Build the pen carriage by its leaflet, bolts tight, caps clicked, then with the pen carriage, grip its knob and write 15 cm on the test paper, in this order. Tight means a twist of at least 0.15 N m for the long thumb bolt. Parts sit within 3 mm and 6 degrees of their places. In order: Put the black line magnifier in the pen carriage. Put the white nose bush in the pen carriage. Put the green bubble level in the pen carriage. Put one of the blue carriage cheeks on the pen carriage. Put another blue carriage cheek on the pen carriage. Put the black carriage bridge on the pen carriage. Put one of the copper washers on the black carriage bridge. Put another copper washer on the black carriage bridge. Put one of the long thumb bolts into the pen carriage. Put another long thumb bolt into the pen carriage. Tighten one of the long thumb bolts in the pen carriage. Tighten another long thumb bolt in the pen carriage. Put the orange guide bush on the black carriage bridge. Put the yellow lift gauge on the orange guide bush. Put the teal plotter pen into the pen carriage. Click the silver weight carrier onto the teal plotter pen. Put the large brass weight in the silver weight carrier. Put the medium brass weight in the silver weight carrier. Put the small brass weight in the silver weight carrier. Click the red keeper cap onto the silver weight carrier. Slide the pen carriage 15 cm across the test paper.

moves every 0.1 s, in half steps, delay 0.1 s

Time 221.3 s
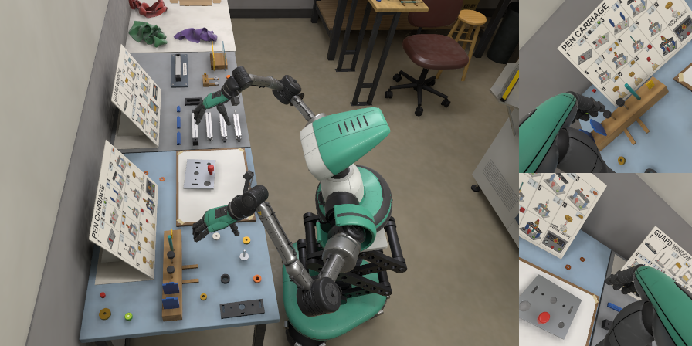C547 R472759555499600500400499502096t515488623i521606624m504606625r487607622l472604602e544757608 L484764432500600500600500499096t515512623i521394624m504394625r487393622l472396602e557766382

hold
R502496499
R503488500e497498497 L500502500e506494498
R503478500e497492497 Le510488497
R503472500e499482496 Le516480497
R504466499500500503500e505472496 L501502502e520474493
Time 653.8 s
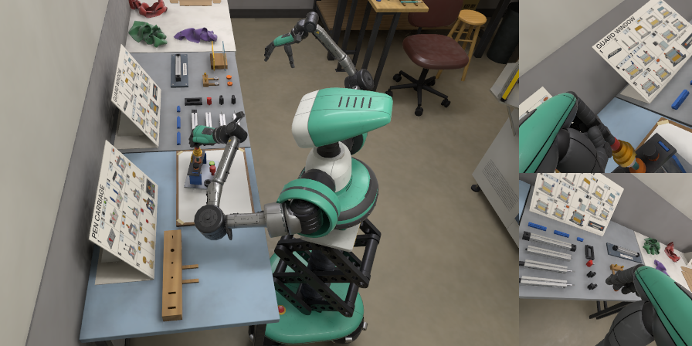C547 R536739634500600500408500538096t515488623i521606624m504606625r487607622l472604602e619749613 L458777540471593520590534472000t521456580i517450625m506456574r490460566l478461559e479769444

hold
L498524501
Li501505499
hold
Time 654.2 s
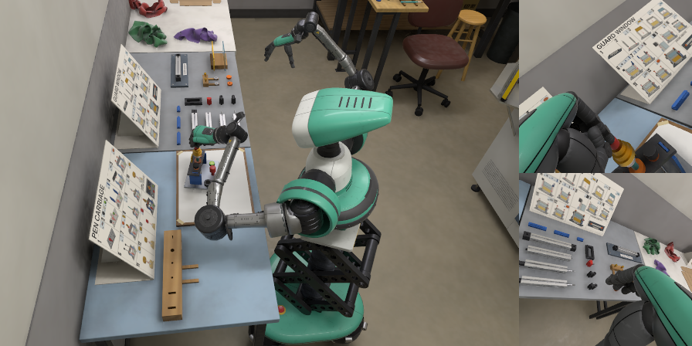C547 R536739634500600500408500538096t515488623i521606624m504606625r487607622l472604602e619749613 L458777541470593520589535472000t521456580i517449625m506456574r490460566l478461560e479769444

L497524500i501506498
Li501505498
hold
hold
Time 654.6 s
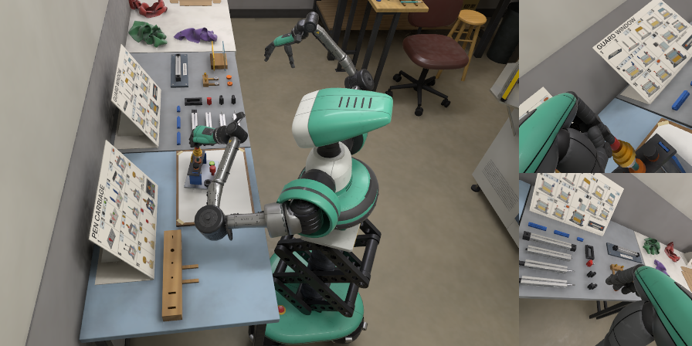C547 R536739634500600500408500538096t515488623i521606624m504606625r487607622l472604602e619749613 L458777540470593520589535472000t521456580i517450625m506456574r490460566l478461559e479769444

Li500502500
L497522500
L497506500i500503499
L497488500i501507498
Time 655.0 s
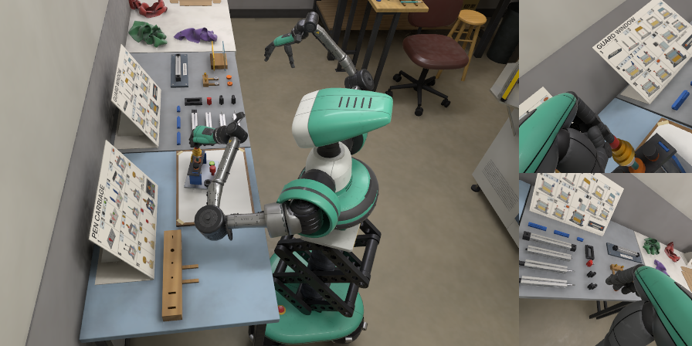C547 R536739634500600500408500538096t515488623i521606624m504606625r487607622l472604602e619749613 L458777540470593520589535472000t521456580i517448626m506456574r490460566l478461560e479769444

L498486501i501507497
hold
L502504499i500499500
L502510493i500499501
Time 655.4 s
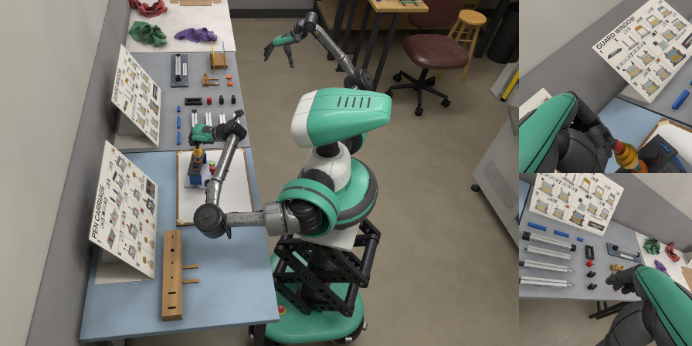C547 R536739634500600500408500538096t515488623i521606624m504606625r487607622l472604602e619749614 L458775540472594519590533471000t521456580i518455623m506456574r490460566l478461559e478768445

L502502472
L504488449i500500501
L506488448i499498501
L507500462
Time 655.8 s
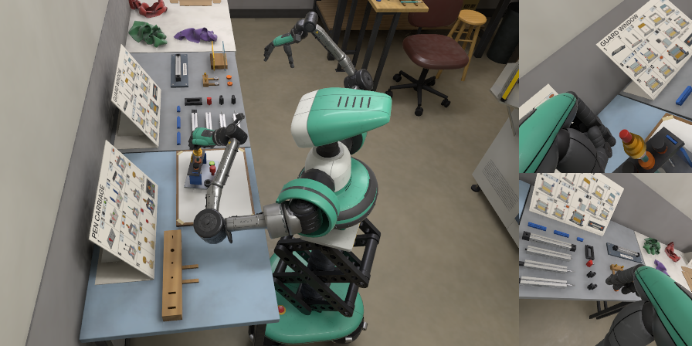C547 R536739634500600500408500538096t515488623i521606624m504606625r487607622l472604602e619749614 L459775534472594519590533471000t521456580i518454624m506456574r490460566l478461559e479769440

L504506483
L500504494
hold
hold
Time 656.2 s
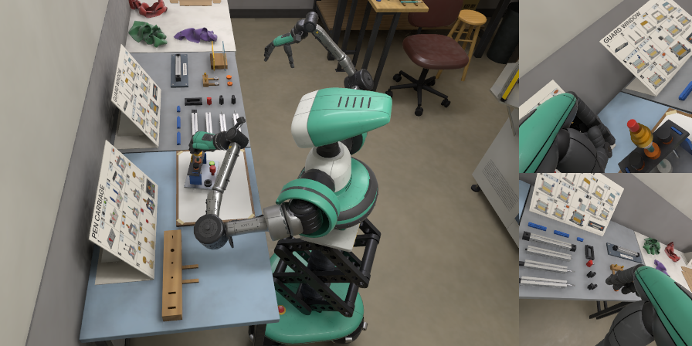C547 R536739634500600500408500538096t515488623i521606624m504606625r487607622l472604602e619749614 L459775531472594519590533471000t521456580i517452625m506456574r490460566l478461559e479770436

hold
Lt500500502i500497501m500500501
Lt499502518i499484504m499499512
Lt497519538i501467504m499489532
Lt495542540i505455500m499461546l501500500
Lt495552523i505459496m501441536
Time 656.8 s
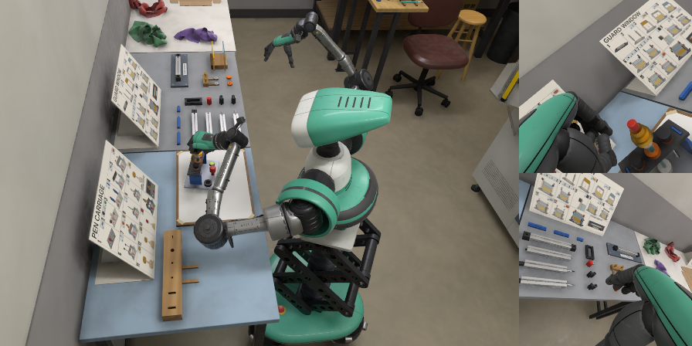C547 R536739634500600500408500538096t515488623i521606624m504606625r487607622l472604602e619749614 L459775531472594519590533471008t519464610i517430629m505452598r490460566l478461559e479770436

Lt498534507i504477497m501450517
Lt499518498i503488497
Lt500507498i503491497m501491499
Li502493498
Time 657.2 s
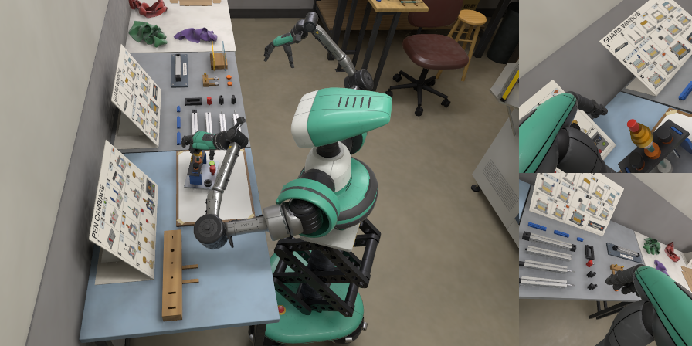C547 R536739634500600500408500538096t515488623i521606624m504606625r487607622l472604602e619749614 L459775531472594519590533471096t515510624i523400626m506395625r490460566l478461560e479770436

hold
hold
hold
B496500504
B485499515
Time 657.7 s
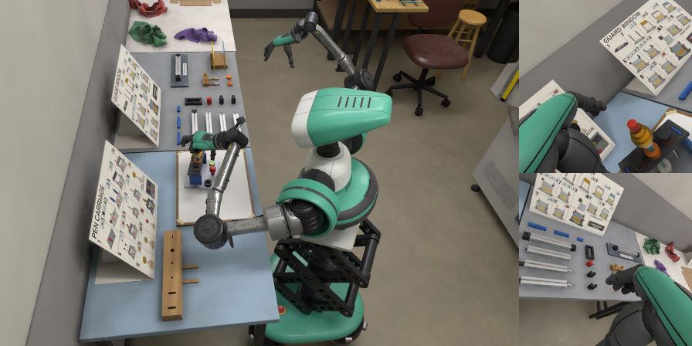C547 R536739634500600500408500538096t515488623i521606624m504606625r487607622l472604602e619749613 L459775531472594519590533471096t515512623i524394624m507394625r490460566l478461560e480770435

B469498532
B455496547
B445495557
B441494560
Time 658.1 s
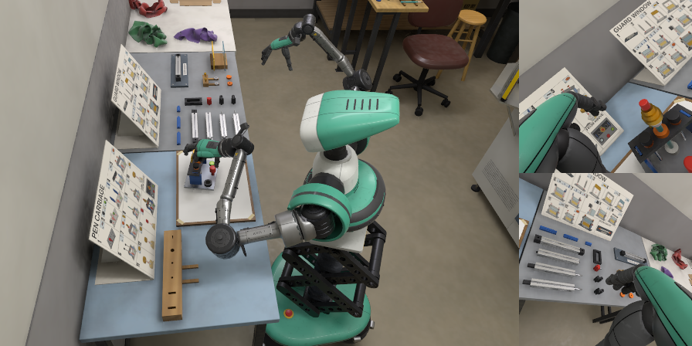C547 R534740627500600500405500531096t515488623i521606624m504606625r487607622l472604602e619749612 L466776518471594516592532478096t515512623i524394624m507394625r490460566l478461560e494770424

B443495558
B452496551
B465497538
B481499521
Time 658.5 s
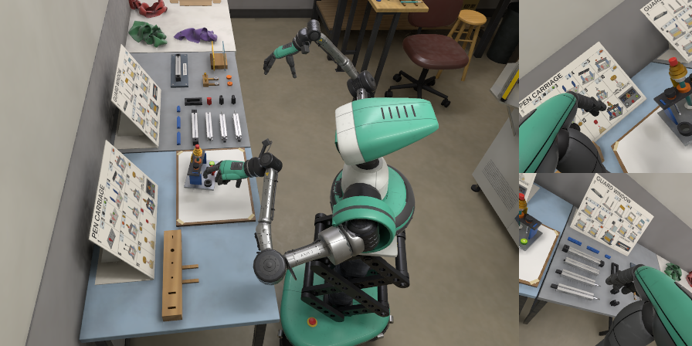C547 R536739609499600500401499514096t515488623i521606624m504606625r487607622l472604602e621749610 L488775490467594512594533494096t515512623i524394624m507394625r490460566l478461560e531770402

hold
hold
hold
hold
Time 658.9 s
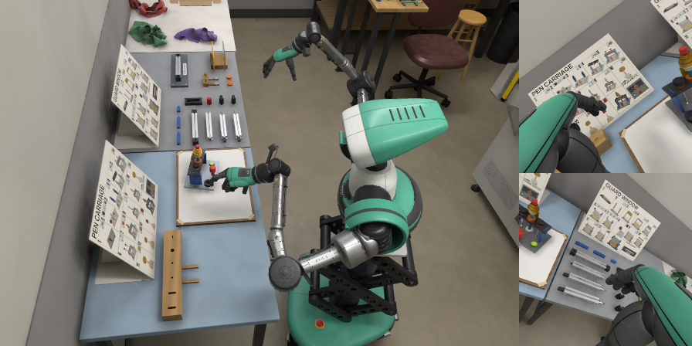C547 R535739607500600500401500512096t515488623i521606624m504606625r487607622l472604602e621749610 L489776487468594511594533497096t515512623i524394624m507394625r490460566l478461560e534770401

hold
hold
hold
hold
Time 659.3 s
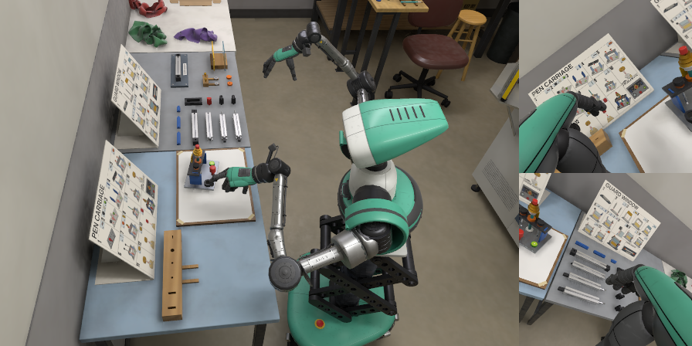C547 R536739607500600500401500512096t515488623i521606624m504606625r487607622l472604602e621749610 L490775487467594511594533496096t515512623i524394624m507394625r490460566l478461560e534770401

hold
hold
hold
hold
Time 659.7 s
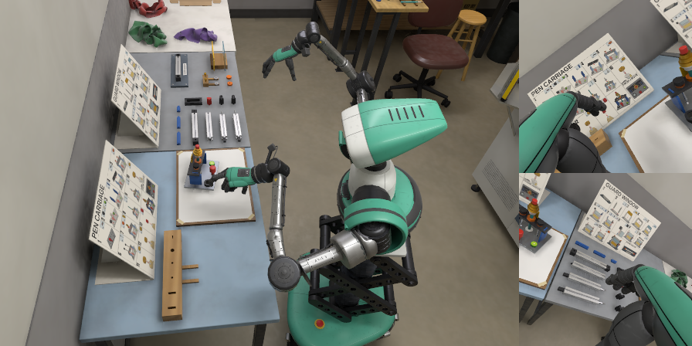C547 R535739607500600500401500512096t515488623i521606624m504606625r487607622l472604602e621749610 L489775487468594511594533496096t515512623i524394624m507394625r490460566l478461560e534770401

hold
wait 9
L502498512500502500500t500497501i500503501m500504500
L505498525500504500500t500492502
L507502536498512501500i500504501m500506501
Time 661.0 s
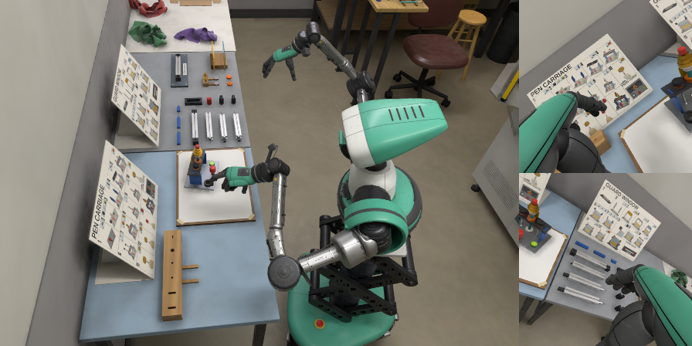C547 R535739607500600500401500512096t515488623i521606624m504606625r487607622l472604602e621749610 L490775488468594511594533496096t515510623i524396625m507396625r490460566l478461560e534770401

L506510542497520500500t500492501i500508501m500508501
L508518559497528500500i500512500m500512500
L511526575497534500500t500494500i500511500m500511500
L507532586497538500500t500490500i500509500m500511500e493508535
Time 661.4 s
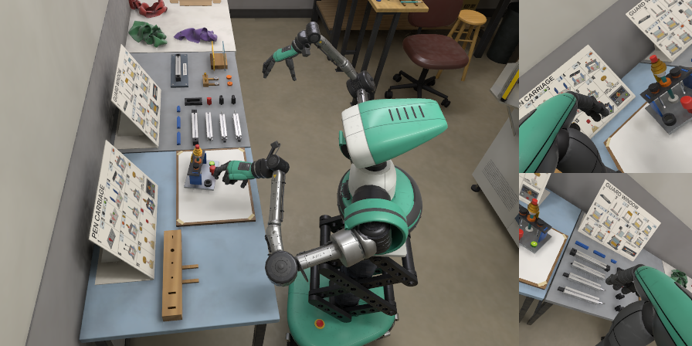C547 R535739607500600500401500512096t515488623i521606624m504606625r487607622l472604602e621749610 L491778499470594514593532481079t515501625i524408626m507407625r490460566l478461560e532770406

L500536589496538501500t500489500i500510500m500512500e493506538
L487536587497536503500t500489500i500510500m500506500e494506539
L476540580498536501500t500490500i500509500m500505500
L463544574498536501500t500497500i500504500m500505500
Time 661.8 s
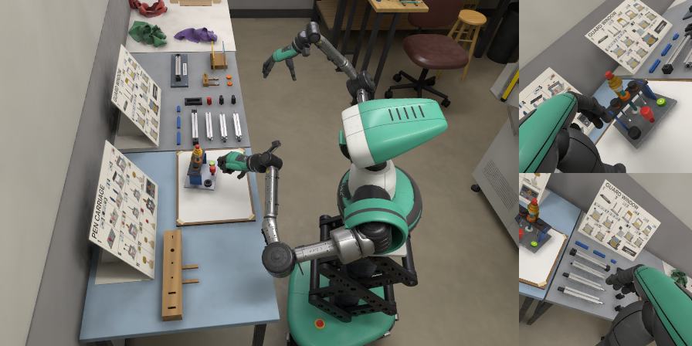C547 R535739607500600500401500512096t515488623i521606624m504606625r487607622l472604602e621749610 L489786518474595518583531454053t515487625i524421626m507419626r490460566l478461560e531772416

L452546570498538501500t500497500i500504500m500505500
L448544565498538504500t500497500m500504500
L448542557498536504500i500503500m500503500
L458534543500528503500t499500500m500501500
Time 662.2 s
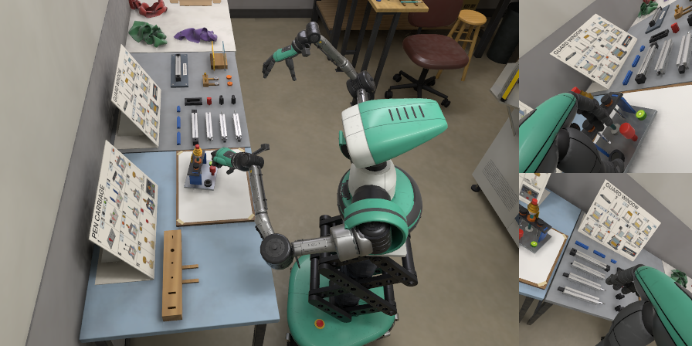C547 R535739607500600500401500512096t515488623i521606624m504606625r487607622l472604602e621749610 L479795532479595522568530434044t515483625i524425626m507424626r490460566l478461560e530773424

L467528533501522502500t500495499i500504499m500504499r500500499
L475524524501514502500t500498500i500500499m500501500r500500501
L483520517t500498500r500500501
L492512509501502502500i500498500
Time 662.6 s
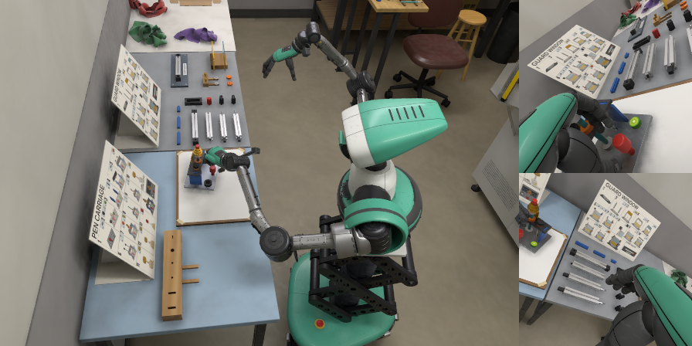C547 R535739607500600500401500512096t515488623i521606624m504606625r487607622l472604602e621749610 L474800537481595524560531426040t515481624i524426625m507426625r490460566l478461560e530773430

hold
L499500498r500500499
L499498498500500500500
hold
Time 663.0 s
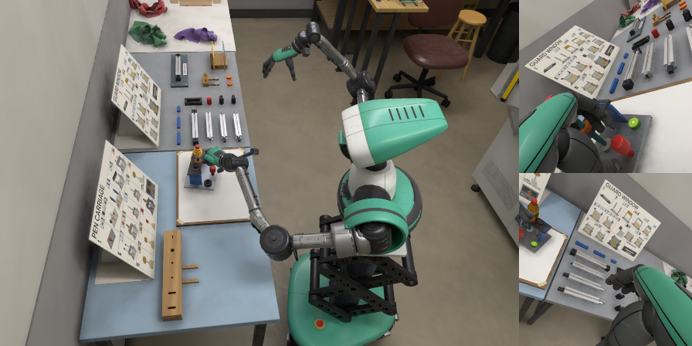C547 R535739607500600500401500512096t515488623i521606624m504606625r487607622l472604602e621749610 L474801538480595524560531426040t515481625i524425625m507426625r490460566l478461560e530774430

hold
L497512503
L492522506500498500500
L491532511
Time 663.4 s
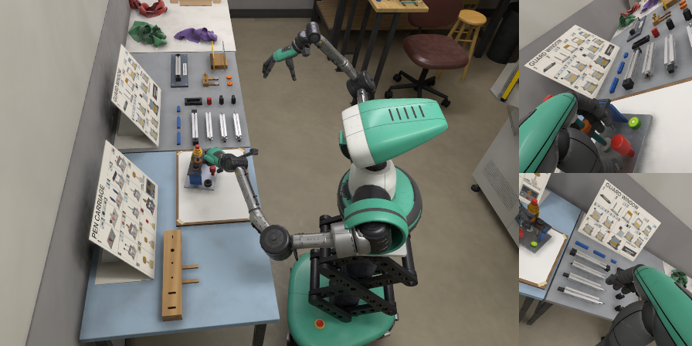C547 R535739607500600500401500512096t515488623i521606624m504606625r487607622l472604602e621749610 L473803538481595524560531426040t515481625i524425625m507426625r490460566l478461559e530774431

L491530511
L492530506
L494524505
L498516504
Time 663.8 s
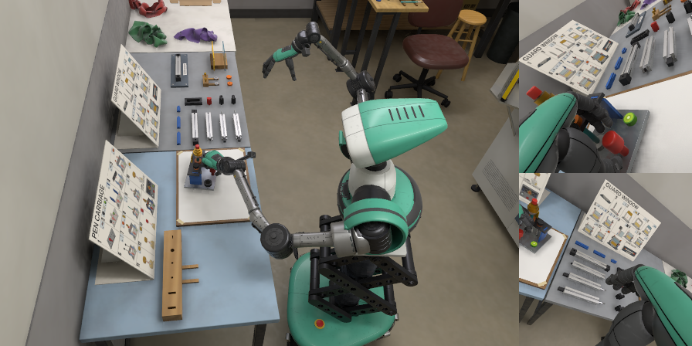C547 R535739607500600500401500512096t515488623i521606624m504606625r487607622l472604602e621749610 L471809540481595524561531427040t515481625i524425625m507426625r490460566l478461559e531776434

hold
hold
Lt500497500i500502500m500503500
Lt500491500i500508500m500509500
Lt500488500i500511500m500512500
